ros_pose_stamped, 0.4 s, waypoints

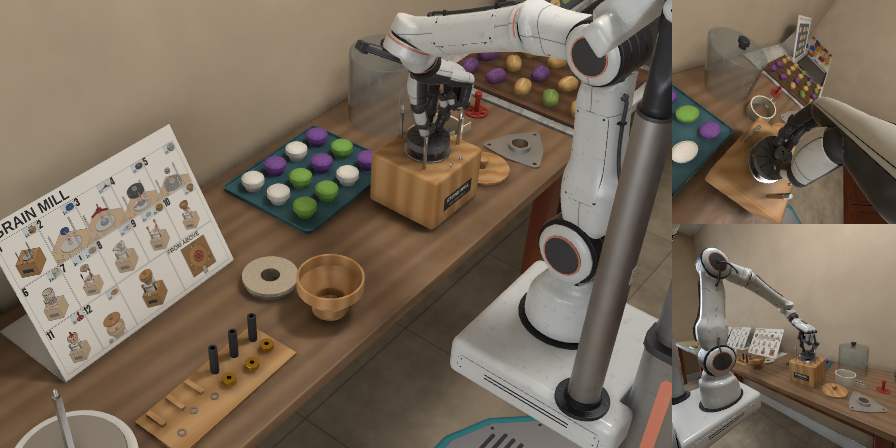R 507 -173 194, -2 1 -100, 13 -99 -1, 23, tips 16 44 176, 34 87 178, 9 89 178, -14 57 88, -30 57 80. Base. Camera -419 1211 1275, 50 -59 -63, -76 -65 1
pose: {position: {x: 0.5069, y: -0.1732, z: 0.1944}, orientation: {x: -0.998, y: -0.065, z: 0.010, w: 0.004}}
gripper: {position: 0.0227}
thumb: {thumb_x: 0.0164, thumb_y: 0.0444, thumb_z: 0.1759}
index: {index_x: 0.0341, index_y: 0.0874, index_z: 0.1775}
middle: {middle_x: 0.0087, middle_y: 0.0895, middle_z: 0.1777}
ring: {ring_x: -0.0137, ring_y: 0.0570, ring_z: 0.0883}
little: {little_x: -0.0304, little_y: 0.0571, little_z: 0.0797}
base: {forward: 0.0000, left: 0.0000, turn_left: 0.000}

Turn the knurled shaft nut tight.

pose: {position: {x: 0.5053, y: -0.1736, z: 0.1959}, orientation: {x: -0.951, y: -0.308, z: 0.000, w: 0.001}}
gripper: {position: 0.0216}
thumb: {thumb_x: 0.0164, thumb_y: 0.0450, thumb_z: 0.1758}
index: {index_x: 0.0341, index_y: 0.0871, index_z: 0.1775}
middle: {middle_x: 0.0085, middle_y: 0.0890, middle_z: 0.1775}
little: {little_x: -0.0300, little_y: 0.0571, little_z: 0.0799}
base: {forward: 0.0001, left: 0.0000, turn_left: 0.000}
